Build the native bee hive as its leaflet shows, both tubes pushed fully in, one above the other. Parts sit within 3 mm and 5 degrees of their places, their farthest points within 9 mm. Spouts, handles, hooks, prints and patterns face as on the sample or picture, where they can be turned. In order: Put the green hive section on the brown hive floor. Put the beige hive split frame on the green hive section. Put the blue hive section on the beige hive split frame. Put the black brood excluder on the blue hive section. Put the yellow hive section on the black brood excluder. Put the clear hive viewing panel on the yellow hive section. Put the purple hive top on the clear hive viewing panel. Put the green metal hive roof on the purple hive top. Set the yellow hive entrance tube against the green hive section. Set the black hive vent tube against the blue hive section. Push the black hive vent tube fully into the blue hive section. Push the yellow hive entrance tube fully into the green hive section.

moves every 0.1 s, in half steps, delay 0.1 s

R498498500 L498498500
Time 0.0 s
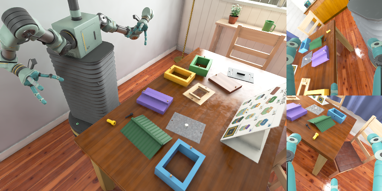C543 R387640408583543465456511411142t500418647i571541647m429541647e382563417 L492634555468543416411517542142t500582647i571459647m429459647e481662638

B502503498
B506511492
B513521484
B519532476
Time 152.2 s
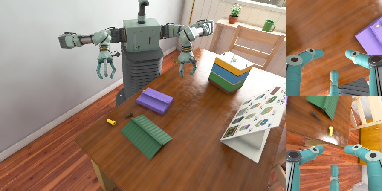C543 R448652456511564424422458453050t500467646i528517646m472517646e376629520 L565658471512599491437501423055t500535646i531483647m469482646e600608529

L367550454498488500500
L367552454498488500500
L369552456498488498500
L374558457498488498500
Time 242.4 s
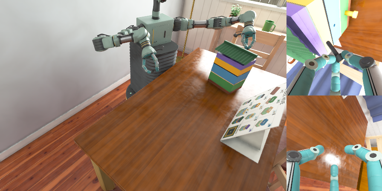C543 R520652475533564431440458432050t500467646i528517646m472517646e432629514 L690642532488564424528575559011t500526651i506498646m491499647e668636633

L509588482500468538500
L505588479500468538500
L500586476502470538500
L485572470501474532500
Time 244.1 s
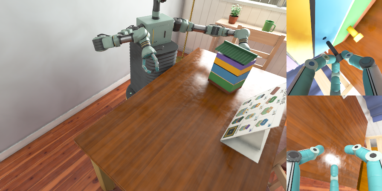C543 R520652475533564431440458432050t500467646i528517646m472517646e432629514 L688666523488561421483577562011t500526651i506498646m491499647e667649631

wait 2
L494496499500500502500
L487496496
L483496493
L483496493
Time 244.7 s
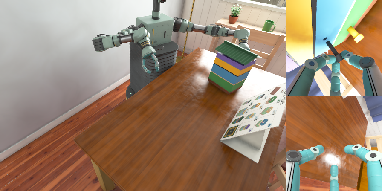C543 R520652475533564431440458432050t500467646i528517646m472517646e432629514 L687665523488561422483576562011t500526651i506498646m491499647e667649631

L485498492
L487498494
L491498491
L492496491
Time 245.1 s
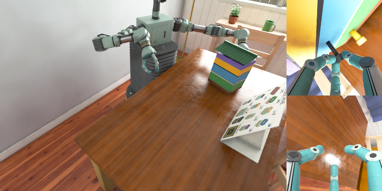C543 R520652475533564431440458432050t500467646i528517646m472517646e432629514 L686666522488561422482576562011t500526651i505499646m491499647e667649630

L491492493
L489490498
L486492504
L485498506
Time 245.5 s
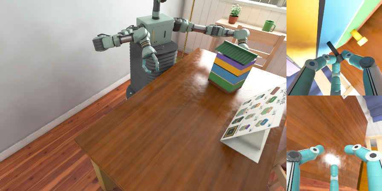C543 R520652475533564431440458432050t500467646i528517646m472517646e432629514 L685665521488561422482576562012t500527651i505499645m491500647e667649630

L488504502
L491506493
L496502488
L496494486
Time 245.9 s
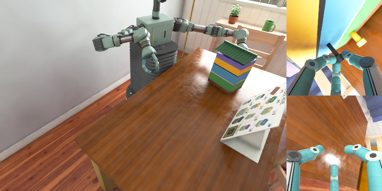C543 R520652475533564431440458432050t500467646i528517646m472517646e432629514 L685666521488561422483576562012t500527651i504499645m490500647e667650631

L492488491
L489486498
L488490500
L490496500
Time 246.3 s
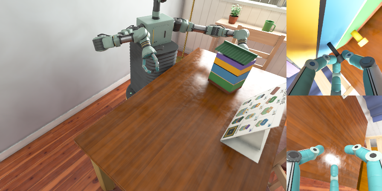C543 R520652475533564431440458432050t500467646i528517646m472517646e432629514 L685665521488561422482576562012t500527651i504500645m490500647e667649630

hold
L491498497
hold
hold
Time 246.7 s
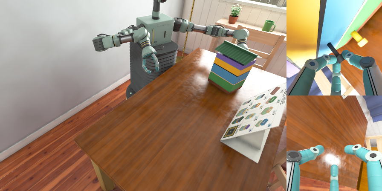C543 R520652475533564431440458432050t500467646i528517646m472517646e432629514 L685666521488561422483576562012t500527651i504500645m490500647e667649630

R517502503505502495500t500505500i496498500m504498500 Lt500494499i501498501m502498500
R539504506510504488500 L492496499t500501500i500501500m501500500
R566508508519506481500i496497500m504497500 Lt500502500i501500500m499500500
R582510509526508474500t500505500i496497500m504497500 L494498501t500503499i503500499m497500499
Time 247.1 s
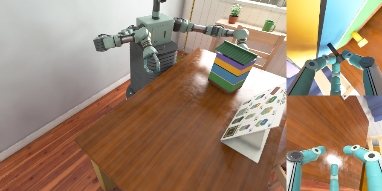C543 R525653476535566433437464431042t500472646i525515646m475515646e436628511 L684666521488561422483576562014t500529651i504499645m489499647e667649630

R593512511532512471500i496497500m504497500 L495500505t500503499i504498500m496499499
R599512512533512468500t500505500i496498500m504498500 L497502509t500504498i512493501m491493499
R603512514535514468500t500505500i496498500m504498500 L504498512t500507497i518488501m484486499
R603514514537514468500t500505500i496498500m504498500 L510494515498500500500t500502497i516489501m486486499
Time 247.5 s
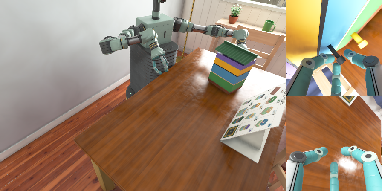C543 R541655477542571443428488431031t500477646i521512646m479512646e448629505 L684666521488561422483576562030t500533649i514494645m481494646e667650631

R603512514537514468500t500505500i496498500m504498500 L518492521496502503500t500497498i511492501m492492500
R601512512538514470500t500505500i496498500m504498500 L523494529493502505500m498497501
R602514514538514470500t500505500i496498500m504498500 L527502530486506512500m501500501
R603514514538514472500t500505500i496498500m504498500 L528508526479510518500t500498500
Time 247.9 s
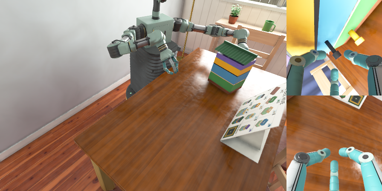C543 R558658479550574455423514438020t500484646i516510647m484510647e461633500 L687666525485558420481578560044t500531647i525486646m473485647e667651634

R603514514540514471500t500505500i496497500m504497500 L530514522473514523500
R603514512540514473500t500505500i496497500m504497500 L531516515471514523500
R601514512540514473500t500505500i496497500m504497500 L524516510475512520500
R601514512541514475500t500505500i496498500m504498500 L515514504480508515500
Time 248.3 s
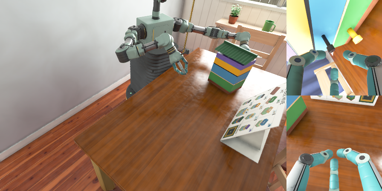C543 R575660482558574467422538450009t500490647i512507647m488507647e474639497 L692668527473544414475583550043t500530647i525486646m474486647e667656634

R601512512541514475500t500505500i495498500m505498500 L506510501487506510500
R601514512543514477500t500505500i495498500m505498500 L502504502
R601512512543514477500i495497500m505497500
R601514512543514479500t500501499
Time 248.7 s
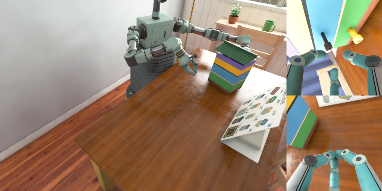C543 R594663484566572481426560470000t500494647i508505648m492505648e488646497 L693670527469537413473585546043t500530647i525486646m474486647e666658632

R601514512543514479500t500505498i494496497m506496497
R601514512543514479500t500506497i494496496m506496496
R601514512545514481500
R601516512546514483500
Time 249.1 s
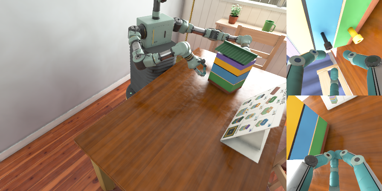C543 R609665486572569492431571489000t500494647i507504647m493504647e502652499 L693670527469538413473584546043t500530647i525486646m474486647e666658632

R601514512546512483500
R602514514546512483500
R600514516544512485500
R597512521542512487500
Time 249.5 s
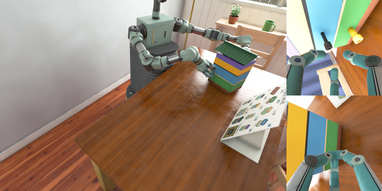C543 R625668488578563504437577512000t500494647i507505647m493505647e516657504 L693670527469538413473584546043t500530647i525486646m474486647e666658632

R587510525535508488500t500505498i495497497m505497497
R573504527525506492500
R548500521515504494500
hold
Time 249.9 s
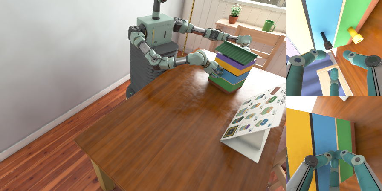C543 R638669492581558511442576527000t500494647i507505647m493505647e528658510 L693670527469538413473584546043t500530647i525486646m474486647e666658632

Rt500504497
hold
hold
Rt500504498
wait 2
R496496501 L494496499
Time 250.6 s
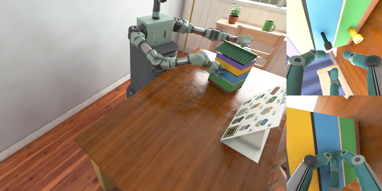C543 R640669492581557511442577528000t500494647i507505647m493505647e529658510 L693670527469538413473584546043t500530647i525486646m474486647e666658632

R494496499i496498497m504498497 L492496499
hold
hold
hold
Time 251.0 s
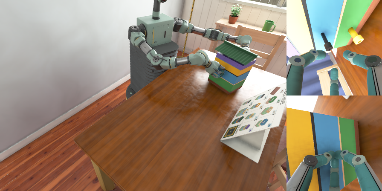C543 R639669492581557511442577528000t500494647i507505647m493505647e529658510 L693669527469538413473585546043t500530647i525486646m474486647e666659632

hold
Lt500496500i500500501m501500501
Lt500483501i494502502m503502504
Lt500463497i492501507m507504507
Lt500448487i490501507m509505507
Lt500455483i491501505m509506504
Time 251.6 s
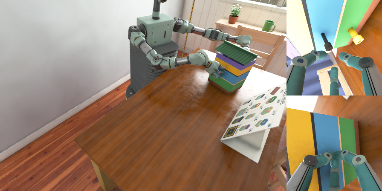C543 R639669492581557511442577528000t500494647i507505647m493505647e529658510 L693669527469538413473584546022t500505648i521486652m477487653e666659632

Rt500503498 Lm506504501
Lt500488492i495502500m504503500
Lt500497498i497502499m503502499
Lt500506504i491507490m510505490
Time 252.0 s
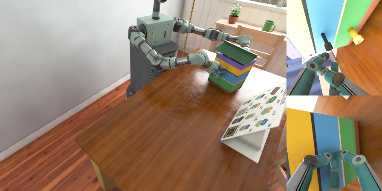C543 R639669492581557511442577528000t500494646i507505647m493505647e529658510 L693669527469538413473584546030t500468632i513487655m484491655e666659632

Lt500522513i497505477m508504476
Lt500524513i504502461m499499461
Lt500525511i510497463m491494463
Lt500520509m492493474
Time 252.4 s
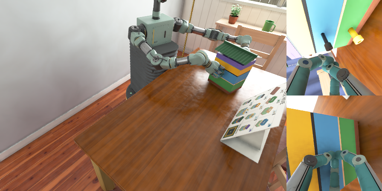C543 R639669492581557511442577528000t500494646i507505647m493505646e529658510 L693669527469538413473584546016t500483639i515494622m485495623e666659632

Lt500515507i501497490m499496489
Lt500505501i502499497m498498497
Lm499499498
R499498504 L492496499
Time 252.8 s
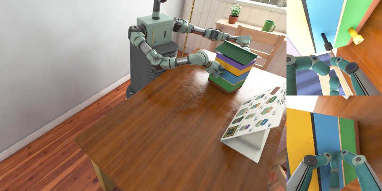C543 R639669492581557511442577528000t500494646i507505647m493505646e529658510 L693669527469538413473584546009t500499646i516491609m484491609e666659632

R501498508 L483496495
R506498513 L474496488
R506498515 L467496485
R506500513 L465494483
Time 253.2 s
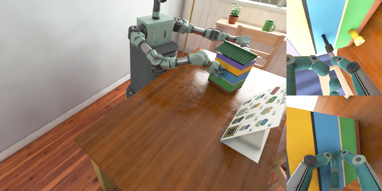C543 R640669493581557511442577528000t500494646i507505647m493505646e529658511 L691669526469538413473585546009t500500646i516491609m484491608e666659633

R506500511 L465494481
R506498509 L465494481
R508498511t500507497i491495495m509495495 L460494478
R510498513t500514492i481488487m518488487 L455494475498502500500t500502502
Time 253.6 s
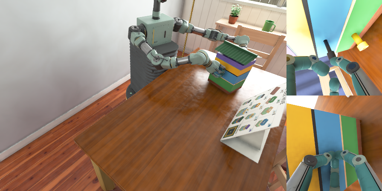C543 R641669494581557510443577529000t500495645i507506647m494506646e530658511 L687669524470538412473585546011t500497645i516491609m484491608e666660633

R513500516t500521486i473483477m527483477 L451494471
R517500520m526482478 L449496472
R522500525 L443498471t500507505
R527502530t500519488 L436500470t500509506
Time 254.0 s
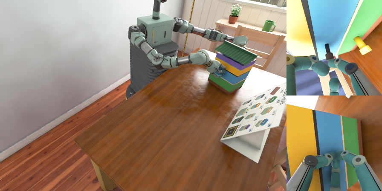C543 R642669494581557509443577529000t500499644i506506646m496507645e530658511 L684669522472538412472585545014t500493642i516491609m484491608e666661634

R534502533500496500500i473481478 L434500468t500510506
R532502533 L450502478t500511506
Rt500518489m525480479 Lt500512507
hold
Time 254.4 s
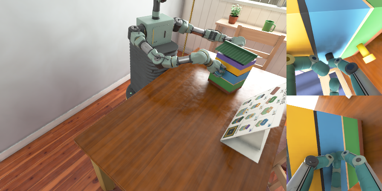C543 R643669494581558509442576528000t500501643i507508647m497510645e532656512 L680670520473538412472585545013t500494642i516491609m484491608e665662634

Lt500514508
Ri472480476 Lt500515509
R528506534t500515490 Lt500516509
Lt500518510
Lt500519510
R525506532i472480477m524479479 L460496480t500520510
R519508527t500508495i479484484m518482486 L471494484t500521511
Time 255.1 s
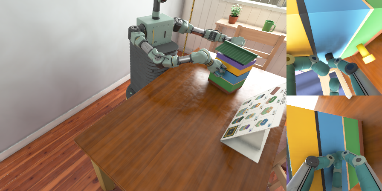C543 R643668494581558509442576528000t500502642i507508647m497511645e532656512 L680670520473538411472585545013t500494643i516491609m484491608e665662635

R511508520t500494501i493492494m504490495 L482490489t500522511
R502510512t500485505i504499499m493497501 L491488495t500523511
R492508501t500483505i505500499m491498501e503514506 L500488500t500523510
R481506493t500483506m492498502 L511492506t500521509
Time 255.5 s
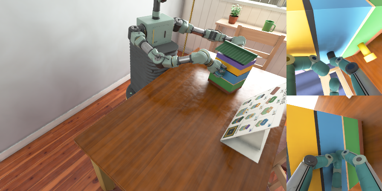C543 R643669494581558510442576528000t500498642i510507647m496510645e532657512 L681668520471537412473585545009t500500647i516491609m484491608e666661634

R473502486t500482506m493500502 L523500515
R478502487t500485506m493498502 L545508529t500516506
R485510492t500490503m497499500 L561512541t500499499
R490538500t500502500m499499500 L557538541t500486495
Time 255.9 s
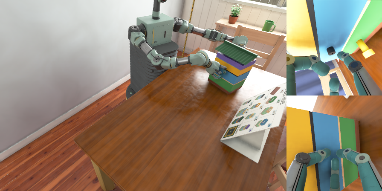C543 R640670492581558511442577528017t500479648i512507646m487508647e529659511 L685669523469537412473585546022t500519655i516491609m484491608e666660633

R492568501t500507498 L539572530t500484494
R494590501 L516598514t500488495
R494594501 L502602502t500493496
R496580503 L495588497
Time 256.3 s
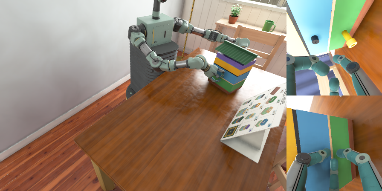C543 R639681492581558511442577528014t500485647i513507646m487507647e528666512 L692680527469537412473585546011t500503649i516491609m484491608e665665633

R494560503t500501500 L494566499
R496536503 L494538499
R496516503
hold
